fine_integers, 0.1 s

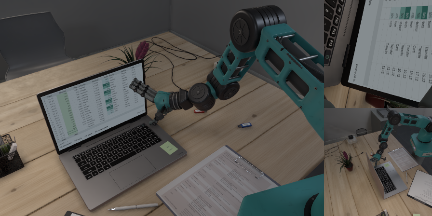R 599 295 91, 50 78 -37, 20 31 93, 106, tips 0 -79 106, 19 93 101, 0 93 101, -19 94 100. Camera -127 442 676, 74 -23 -63, -29 -96 1
59869,29505,9139,6651,22695,15400,10590,0,-7949,10618,1935,9312,10125,0,9343,10089,-1935,9396,10007

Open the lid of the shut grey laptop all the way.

59945,29446,8134,7005,22767,15474,10590,0,-10178,8195,1935,9341,10103,0,9365,10086,-1935,9668,9539
